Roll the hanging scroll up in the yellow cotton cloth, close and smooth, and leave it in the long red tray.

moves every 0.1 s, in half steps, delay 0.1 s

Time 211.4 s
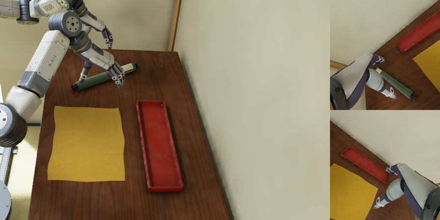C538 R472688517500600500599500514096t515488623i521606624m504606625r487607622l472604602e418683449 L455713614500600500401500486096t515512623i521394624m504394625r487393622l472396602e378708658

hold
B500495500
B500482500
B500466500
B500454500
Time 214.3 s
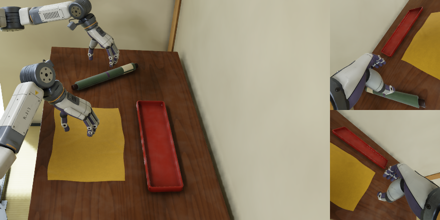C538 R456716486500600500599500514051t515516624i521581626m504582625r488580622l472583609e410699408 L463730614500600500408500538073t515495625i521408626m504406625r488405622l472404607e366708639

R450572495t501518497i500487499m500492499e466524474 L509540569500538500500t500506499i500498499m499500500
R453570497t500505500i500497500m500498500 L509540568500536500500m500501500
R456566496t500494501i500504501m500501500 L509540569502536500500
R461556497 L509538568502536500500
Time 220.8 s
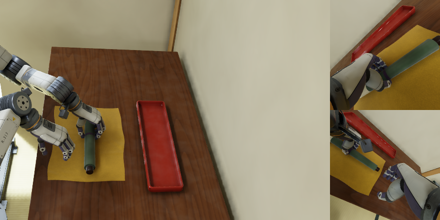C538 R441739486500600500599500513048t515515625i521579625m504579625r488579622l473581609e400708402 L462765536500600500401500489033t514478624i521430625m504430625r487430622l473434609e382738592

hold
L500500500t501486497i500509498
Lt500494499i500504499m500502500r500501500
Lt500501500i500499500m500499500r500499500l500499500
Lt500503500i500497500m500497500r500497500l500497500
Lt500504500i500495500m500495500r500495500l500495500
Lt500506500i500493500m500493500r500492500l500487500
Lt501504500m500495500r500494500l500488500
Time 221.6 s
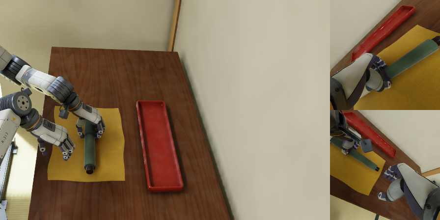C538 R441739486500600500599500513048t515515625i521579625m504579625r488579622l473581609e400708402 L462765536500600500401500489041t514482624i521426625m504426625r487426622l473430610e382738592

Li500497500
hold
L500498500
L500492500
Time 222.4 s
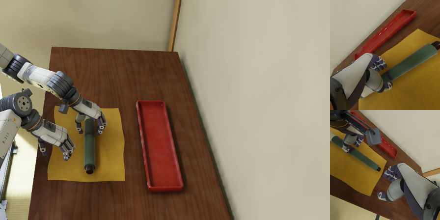C538 R441741488500600500599500513048t515515625i521579625m504579625r488579622l473581609e401709403 L462758536500600500401500489048t515485624i521422625m504422625r487421622l473419609e384736592

R497550537 L436480571500498500500
R499558535502500498500 L426498580
R499562525e495526517 L422506582
R499562515 L422508582e421496585
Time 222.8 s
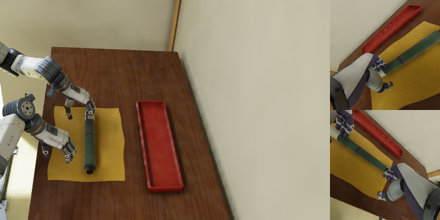C538 R441754496501600501599499513048t515515625i521579625m504579625r488579622l473581609e401718410 L446754554501600500401501488048t515485624i521422625m504422625r487421622l473419609e370738609

R499552506 L427516577500498500500e416490580
R498544502 L434530572e412486572
R500532502500500500500 L455544550
R500526500 L478550525
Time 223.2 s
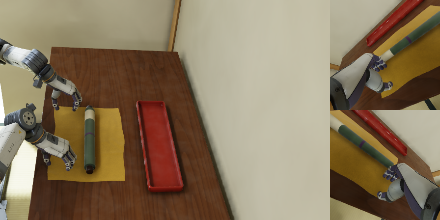C538 R441763497501600501599499513048t515515625i521579625m504579625r488579622l473581609e400720411 L433759567501600500401501487048t515485624i521422625m504422625r487421622l473419609e356737621

R502522500 L495546507
R502518498 L500534500
L500518500
hold
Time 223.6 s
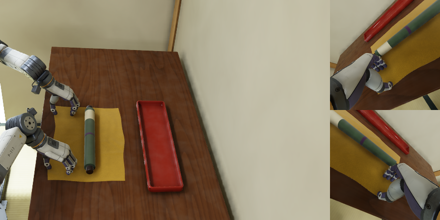C538 R441767497501600501599499513048t515515625i521579625m504579625r488579622l473581609e398722411 L432767569501600500401501487048t515485624i521422625m504422625r487421622l473419609e349737623

R500504500
hold
Rt500504500i500496500m500497500r500496500l500497500 Lt500495500i500503500m500503500r500504500l500502500
R502502500t500506500i500495500m500495500r500495500l500495500 L502502500t500494500i500505500m500505500r500505500l500504500
R504502501i500495500r500495500 L506502501r500505500
R508502500t500505500i500495500m500495500r500495500l500495500 L508502500t500495500i500505500m500504500r500505500l500504500
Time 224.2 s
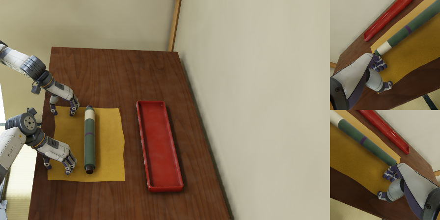C538 R441767497500600501599500513044t515517625i521576625m504576625r488576622l473578609e398722411 L432767569501600500401500487043t515482624i521424625m504424625r487424622l473421609e349737623

R510502500t500505500i500495500m500495500r500495500l500495500 L511502502i500505500m500504500r500505500l500504500
R510502500i500495500m500495500r500495500l500495500 L511502502t500496500m500504500r500505500l500504500
R508502500t500505500i500495500m500495500r500495500l500495500 L508502500t500496500i500504500m500504500r500505500l500504500
R508502500t500505500i500495500m500495500r500495500l500495500 L508502500t500496500i500504500m500504500r500505500l500504500
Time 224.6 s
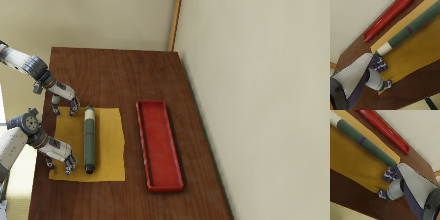C538 R443767497500600501599500513033t515521625i521570625m504570625r488570622l472572609e399722412 L433767569500600500401500487034t515479624i521430625m504430625r487430622l473426609e350737623

R508502500t500506500i500495500m500495500r500495500l500495500 L508502500t500495500i500504500m500504500r500505500l500504500
R508502500t500506500i500494500m500495500r500495500l500495500 L510502500t500495500i500505500m500504500r500505500l500505500
R508502500t500506500i500494500m500495500r500495500l500495500 L508502500t500495500i500505500m500504500r500505500l500505500
R509502502t500506500i500494500m500495500r500495500l500495500 L508502500t500495500i500505500m500504500r500505500l500506500
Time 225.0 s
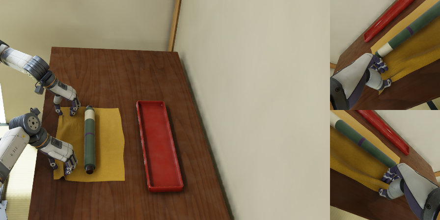C538 R444767497500600501599500513022t515526625i521563626m504564625r488563622l472566609e399721412 L435767569501600500401500487025t515475625i521435625m504435625r487436622l472431609e351737623

R511502502t500507500i500494500m500495500r500494500l500495500 L509502502t500495500i500505500m500504500r500505500l500506500
R510502500t500507499i500494500m500495500r500494500l500495500 L509502502t500495500i500505500m500504500r500505500l500506500
R508502500t500507499i500494500m500495500r500494500l500495500 L508502500t500495500i500505500m500504500r500505500l500506500
R508502500t500507499i500494499m500495500r500494500l500495500 L508502500t499494500i500505500m500504500r500505500l500506500
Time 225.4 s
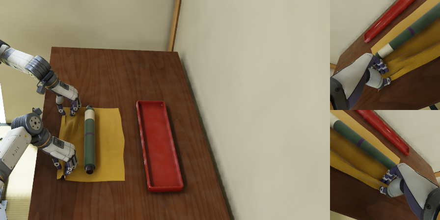C538 R445767497500600501599500513009t515533625i521556626m504558625r488557622l472560609e400721412 L436767569501600500401501487015t516470625i521441625m504439625r487443622l472438610e352737622

R508502500i500494499m500495500r500494500l500495500 L508502500t500494500i500505500m500505500r500506500l500506500
R506500501t500504500i500494499m500495500r500494500l500494500 L506502501t500494500i500505500m500505500r500506500l500506500
R504498501t500505500m500495500l500494500 L504500501t500493499i500506499m500505500r500506500l500506500
R504492501t500506500m500495500 L504492501t500493499i500506499m500505500l500505500
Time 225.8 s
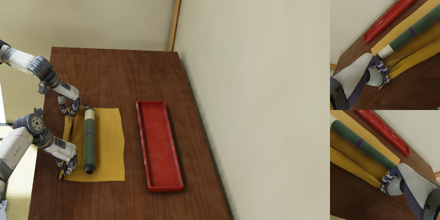C538 R447767497500600500599499513000t515538625i521551626m504551626r487549622l472552609e400721413 L438767569501600500401501487002t515463625i521448626m504446625r487450622l472447610e353737622

R504482501t500506498m500499499 L504482501t500494500i500505499m500505500
R513462502t502518494i499490496m500496498l501499500 L512462500t500495500m500505500
R521446502t503528488i498485493m501493496 L521446502t500493500m500504500
R519456502t504532485i497483492m501491496 L519456502t501492498m500501499
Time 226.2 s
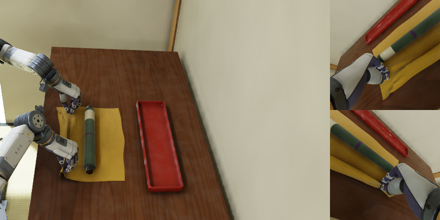C538 R449761498501600501599499513000t514538625i522549625m504549625r488547622l472549609e403719414 L440761570501600500401501487000t515460626i521450626m504451626r487453622l472451610e357736622

R508480500t504532485 Lt502483494i499509497m500504498
Ri498483492 Lt501498499i500500499m500498500r500496500l501496500
Lt501499499m500498500
L500500500t501498499
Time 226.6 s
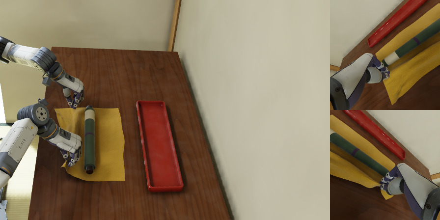C538 R450757498501600501599499513000t514539625i522549625m505549626r488547622l473549609e404718414 L441757570501600500401501487000t514458625i521449626m504451626r487452622l473449610e359735622

Lt502484494i499509497m501503498
Lt502483493m501504498
Lt501492497i499506498m500502499
Lt501498499i499503499m500501500
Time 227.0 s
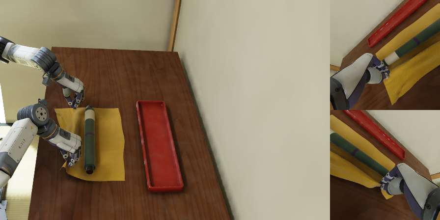C538 R450757498501600501599499513000t514539625i521549625m505549626r488547622l473549609e404718414 L441757570501600500401501487000t515455624i522448626m504450625r487449622l473447610e359735622

hold
Lt501497499
Li500503499
hold
hold
Lt500497499
Li500502499
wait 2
Lt500496498
Li499503499
Lm500501499
hold
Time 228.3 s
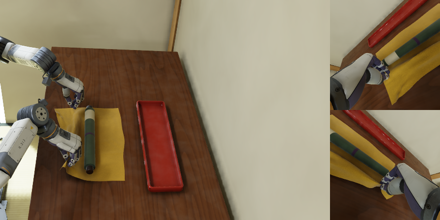C538 R450757498501600501599499513000t514539625i521549625m505549626r488547622l473549609e404718414 L441757570501600500401501487000t514458624i521448626m504450625r487449622l473447610e359735622

R498504500e502494498 L496500499t501499500i501500500m500498500r500497500l499498500
R496512501 L489502498t500511501i501488501m500492500r500491500l498489501
R494518499 L483504497t500525501i501480501m500472503r499474501l498477501
R491522498 L479504498t500528500i500475500m500472500r500473500l500475499
R491522498 L479502498i499482499
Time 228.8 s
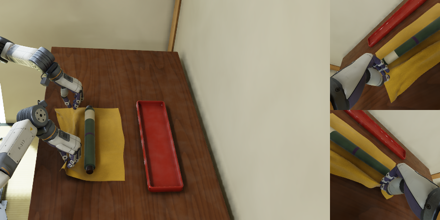C538 R450759498501600501599499513000t514539625i521549625m505549626r488547622l473549609e403718413 L439758570501600500401501487013t514467625i522439626m504440626r487439622l471436611e357735622

R492520500 L481502498i499490499l502491498
R492520500 L485504497t501502500
R494518499 L485504499
R496514499 L487502498
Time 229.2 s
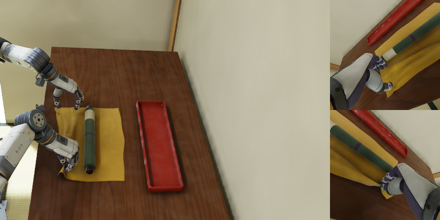C538 R448764498500600501599499513000t514539625i521549625m505549626r488547622l473549609e401720413 L435758569501600500401501487051t515487624i521421626m504420625r487419622l473418609e355736623

R496510499 L490500500
R496508501 L494502499
R498504500
hold
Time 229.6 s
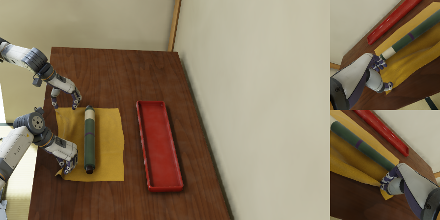C538 R447766497501600500599499513000t514539625i521549625m505549626r488547622l473549609e400721413 L433759569501600500401501487051t515486624i521420626m504420625r487419622l473418609e353736623

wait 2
L503508495502500500500
L505518493
L505528493
L502536498
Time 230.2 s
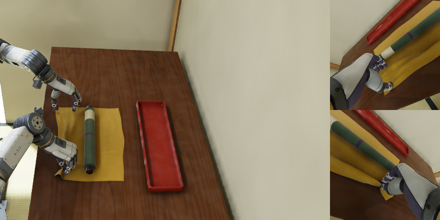C538 R447766497501600501599499513000t514539625i521549625m505549626r488547622l473549609e400721413 L434761568501600501401501487051t515486624i521420626m504420625r487419622l473418609e353737622

L500534500e491502504
L498524502
L500510500
hold
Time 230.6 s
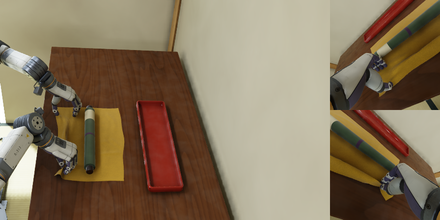C538 R447766497501600501599499513000t514539625i521549625m505549626r488547622l473549609e400721413 L434767568501600501401501487051t515486624i521420626m504420625r487419622l473418609e352737622

L500504500
hold
Lt500494500i500505500m500505500r500505500l500507500
L502504500
L506502501i500505500m500505500r500505500l500506500
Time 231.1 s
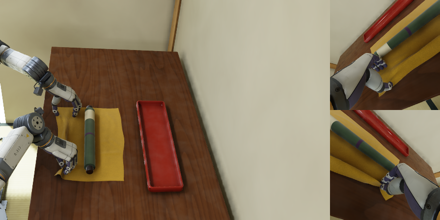C538 R447766497501600501599499513000t514539625i521549625m505549626r488547622l473549609e400721413 L434767568501600501401501487045t515484624i521423626m504424625r487423622l473423609e352737622

L506502501t500495500i500506500m500505500r500506500l500506500
L506502501t500496500i500506500m500505500l500506500
L506502501t500496500i500506500m500505500r500506500l500505500
L509502502t501495500i500506500m500505500r500506500l500505500
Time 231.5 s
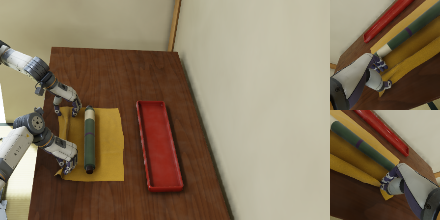C538 R447766497501600501599499513000t514539625i521549625m505549626r488547622l473549609e400721413 L435767568501600501401501487037t514480625i521429626m504429625r487428622l473429609e352737622

L509502502t501495500i500507500m500505500r500506500l500505500
L508502500t500494500i500507500m500505500r500506500l500505500
L506502501t500494499i500507499m500505500r500506500l500504500
L506502501t500494499i500507499m500505500r500506500l500504500
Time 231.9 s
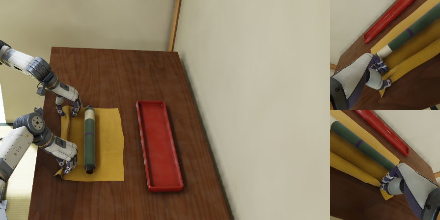C538 R447766497501600501599499513000t514539625i521549625m505549626r488547622l473549609e400721413 L437767568501600501401501487023t515474625i521437626m504435625r487437622l473435609e353737621

L506502501t500495500i500507500m500505500r500506500l500504500
L506502501m500505500r500506500l500504500
L506502501t500497500i500506500m500505500r500506500l500504500
L506502501t500495500i500507499m500505500r500506500l500504500
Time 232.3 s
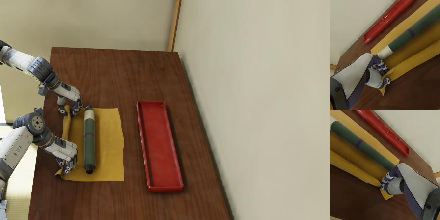C538 R447766497501600501599499513000t514539625i521549625m505549626r488547622l473549609e400721413 L438767568501600501401501487012t515470624i521444626m504442625r487444622l473440609e354737621

L506502501t500495500i500507499m500505500r500506500l500504500
L506502501t500495500i499506499m500505500r500506499l500504500
L506502501t500494500i499505499m500505500r500505499l500504500
L508502500t500494500m500505500l500504500
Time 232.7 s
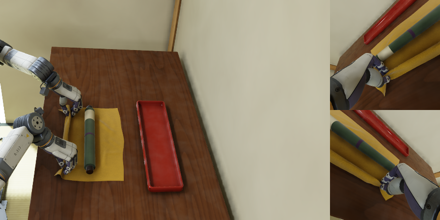C538 R447766497501600501599499513000t514539625i521549625m505549626r488547622l473549609e400721413 L439767568501600501401501487002t515466625i521450625m504447625r487451622l472445609e355737621

L506502501t500493500i500503499m500505500l500504500
Lt501492499m500504500l500505500
Lt501490499
Lt501489497m500502499
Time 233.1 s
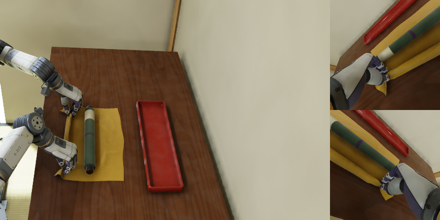C538 R447766497501600501599499513000t514539625i521549625m505549626r488547622l473549609e400721413 L440767568501600501401501487000t514464626i521450625m504452626r487453621l472450609e356737620

Lt502479492i499509496m500505497
Lt504469486i498515493m501508495
Lt504466484i498517492m501509495
Lt504467485
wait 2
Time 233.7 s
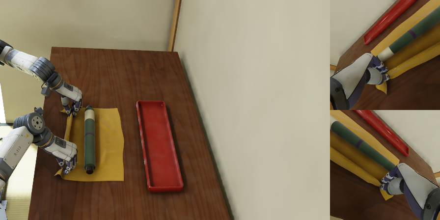C538 R447766497501600501599499513000t514539625i521549625m505549626r488547622l473549609e400721413 L440767568501600501401501487000t514461625i520449626m504452625r487453621l472451609e356737620

L500500502i499518492
R502498500 L500496502
R502492500 L502488502
R506482501 L504478501
R515462501 L508460500i496518492
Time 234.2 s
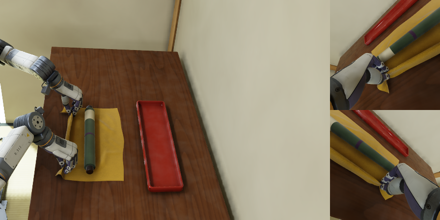C538 R447765497501600501599499513000t514539625i521549625m505549626r488547622l473549609e401721413 L441765569501600501401501487000t515460625i523449626m504452625r487453621l472451609e356737621

R521450504 L511448502
R517462503 L510462500
L504486499
L500498500
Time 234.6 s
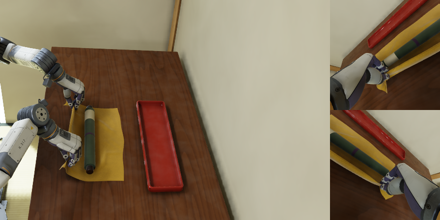C538 R451757498500600501599499513000t514539625i521549625m505549626r488547622l473549609e404718414 L442757569501600501401501487000t514460625i522448626m504452625r487453621l472451609e360735620

hold
R500500500
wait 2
R515492501 L513494504
R537482503e520482508 L531486510
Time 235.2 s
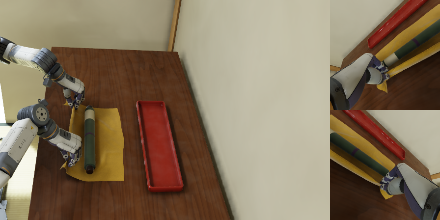C538 R451757498500600500599499513000t514539625i521549625m505549626r488547622l473549609e404718414 L442757569501600501401501487000t514460625i522448626m504452625r487453621l472451609e360735620

R560478505 L550482515
R570482505 L562486516
R572494504 L564494516
R570504505 L564502514
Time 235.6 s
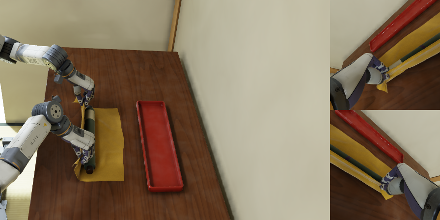C538 R465753499500600501599500513000t514539625i521549625m505549626r488547622l473549609e409715418 L455754572501600500401501487000t514460625i522448626m504452625r487453621l472451609e368733618

R562516504 L557512511
R558524503 L551520510
R547526503 L538522509
R537524501 L526522507
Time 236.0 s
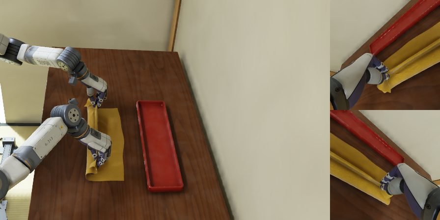C538 R476757501500600501599500513000t514539625i521549625m505549626r488547622l473549609e412715423 L465757573500600500401500487000t515460625i522448626m504452625r487453621l472451609e373732615

R522516498 L513516506
R509508496
hold
hold
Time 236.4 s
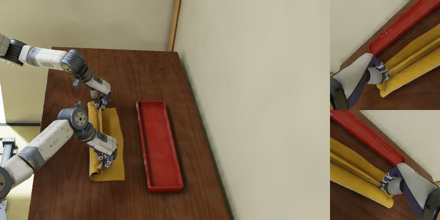C538 R479759501500600501599499513000t514539625i521549625m505549626r488547622l473549609e413716425 L467759573501600500401501487000t515459625i522447626m504452625r487453621l472451609e374732614

R503502495 L501504504
R506504497t504525489i498487494m500495496r500502500l499503500 L505506505t503475489i498515494m501504497r500498501l500497501
R512504498t502509496i499500499m499505499r499511501l499507500 L511506504t502492495i499500499m500494499r500491501l499491501
R514504497t501493499i500513501m499514500r500515501l499517500 L513506506t500508499i499490499m500490499r499485501l499485501
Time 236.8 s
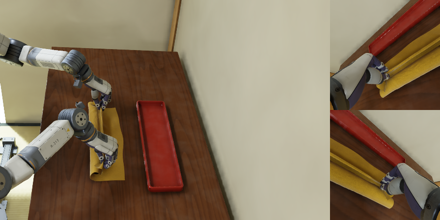C538 R480759502501600501599499513000t514540625i519550625m504550625r488548622l472550609e413716426 L468759574501600500401501487000t515459625i522447626m504452625r487452622l472450609e375732613

R518504499t502488500i502515500m500515500r500515500 L516506507t500514500i499488500m500484501r500483501l500483500
R518506500t501485500i501515499m500512500r500510499l500509500 L517504505t499517501i500487499m500485501r501490500l501489499
R517504503t500492500i501507499m500505500r500505499l501505500 L516504501t500509501i500494500m500492501r501495499
R513498502t500498500i500501500e507490505 L514500499t500502500i500499499e510492500
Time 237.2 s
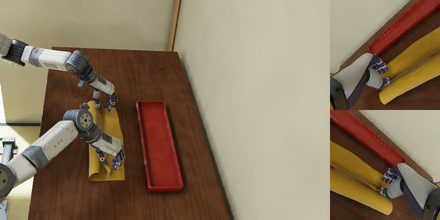C538 R484760501500600500599500513022t515528624i521566625m504565625r487565622l472565609e414715427 L472760575501600501401501487023t515472624i521434626m504435625r487435622l472433609e377731612

R505470503 L506472499i500502500
R491444504500500498500 L495444495500500498500
R461448510502500489500 L468446482500500490500
R429468514502500479500 L443466468502500479500
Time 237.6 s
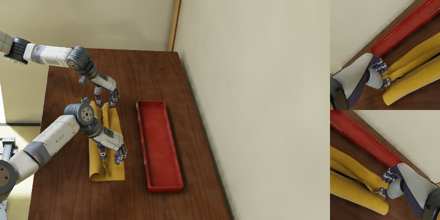C538 R484753502502600501599498513022t515528624i521565625m504566625r487566622l472568610e415713427 L472753574502600500401502487023t515472624i521435626m504434626r487434621l472432609e379729613

R404486519503500473500 L421486458505500473500
R396494520503500473500e466528474 L414496456505500473500
R406500520504500477500e472526483 L421500460504500477500
R427500514502500481500 L441500469500500482500
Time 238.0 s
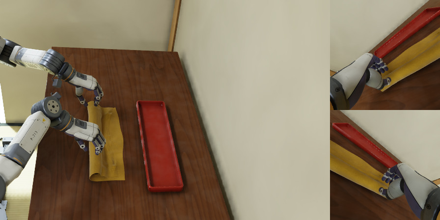C538 R463749507523597503596477513022t515528624i521565625m504566625r487566622l472568610e408718421 L455750564523597504404523487022t515472624i521435626m504434626r487434621l472432609e365736616

R461502508 L468502482500500490500
R489502504500500498500
R500502502500500500500 L500500500
hold
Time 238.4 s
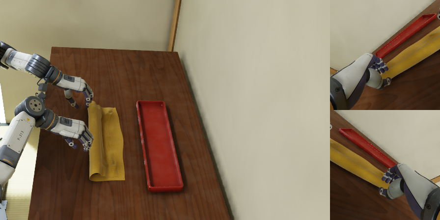C538 R458750508527596504595472512022t515528624i521565625m504566625r487566622l472568610e407720421 L451750562527596504405528487022t515472624i521435626m504434626r487434621l472432609e361738616

hold
Li500499500
Lt514495500i501487501m500495501r500499500
Lt539476492i503462498m500472505r499487503l499495500
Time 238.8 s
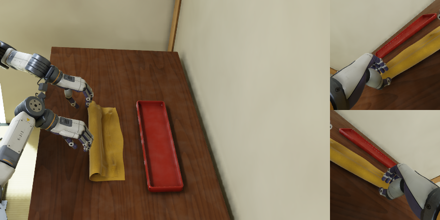C538 R458750508527596504595472512022t515528624i521565625m504566625r487566622l472568610e407720421 L451750562527596504405528487023t516472624i521434626m504434626r487434621l472432609e361738616

Lt549458477i504439484m500439496r498466502l494482498
Lt536444461i504442476m501428481r496439489l490462491
Lt504443455i503462476m501442472r496436474l490458483
Lt489462470i502481484l493465479
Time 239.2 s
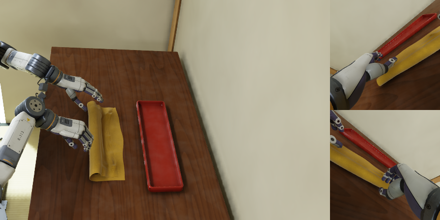C538 R458750508527596504595473512022t515528624i521565625m504566625r487566622l472568610e407720421 L451750562527596504405527487038t571414587i526365606m504358613r483374614l463397602e361738616

Lt488483487i501492491r499482484l497482485
Lt492496499m500497497l499491491
Ri500501500 Li500499498r500498498
Rt515504500i501513501m500505502r500501500
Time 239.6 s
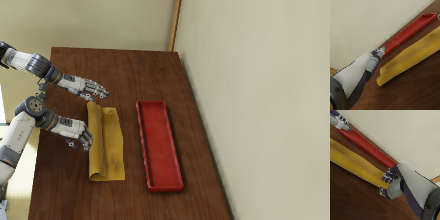C538 R458750508527596504595473512022t515528624i521565625m504566625r487566622l472568610e407720421 L451750562527596504405527487030t556396574i527357597m504347602r482355598l460377586e361738616

Rt539524492i502538498m500521506r499512502l499505500
Rt549542477i504561485m500554500r497542499l495516499
Rt535556462i505561473m500575480r496559490l490538490
Rt503557455i503536478m501558477r497558478l490543482
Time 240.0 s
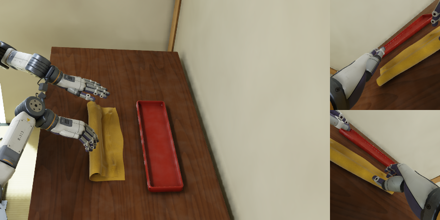C538 R458750508527596504595473512040t567566604i525625614m504618627r484605622l467586608e407720421 L451750562527596504405527487030t555396575i527357597m504347602r482355598l460377585e361738616

Rt493536470i502516487m501530481r498535481l493533481
Rt488519484i501507493m501510491l498516488
Rt493506497i501505495m500507492r500508493l499508493
R502504500i500501498r500506494l499505494 L502504500
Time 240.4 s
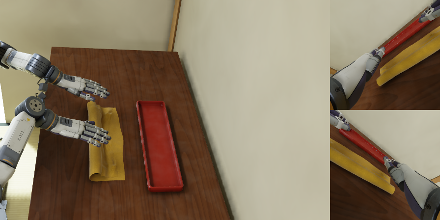C538 R458750508527596504595473512028t558603574i527642599m504650606r483640602l461620589e407720421 L451750562527596504405527487030t555396575i527357597m504347602r482355598l460377585e361738616

R508522500501500494500 L508522500501500494500
R515544501501500485500 L517544503503500485500
R521566504502500477500i500499500 L523568504504500477500e463516499
R527578505503500473500i500503495 L525580505503500473500
